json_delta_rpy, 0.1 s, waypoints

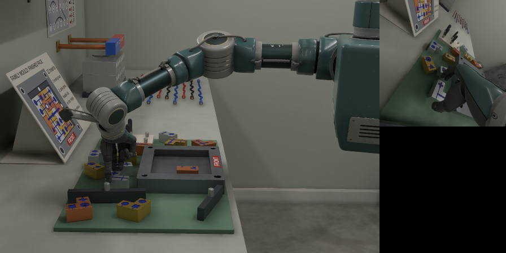R 632 -6 906, 0 -1 -100, 15 -99 1, 69, tips 15 4 125, 23 87 125, 6 88 125, -10 41 66, -21 39 60. Base. Camera 162 1100 1382, 23 -93 -29, -97 -25 2

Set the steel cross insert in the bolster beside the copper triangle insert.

{"arm": {"position": {"x": -0.6, "y": 0.6, "z": -13.1}, "rotation": {"roll": 0.0, "pitch": -0.2, "yaw": 0.1}, "grip": 0.61, "thumb": {"thumb_x": 0.0, "thumb_y": 3.9, "thumb_z": 0.0}, "index": {"index_x": 0.0, "index_y": -6.0, "index_z": 0.0}, "middle": {"middle_x": 0.0, "middle_y": -6.0, "middle_z": 0.0}, "ring": {"ring_x": -0.2, "ring_y": 0.2, "ring_z": -0.7}, "little": {"little_x": 0.4, "little_y": 0.1, "little_z": 0.1}}, "base": {"forward": 0.2, "left": 0.1, "turn_left": 0.0}}
